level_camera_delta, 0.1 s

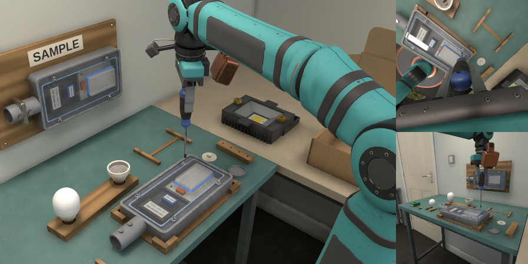R 1 519 908, 0 100 0, -20 0 98, 31. Camera 751, 3 55 83, 100 -5 0

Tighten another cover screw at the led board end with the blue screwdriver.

R513496490500438500491
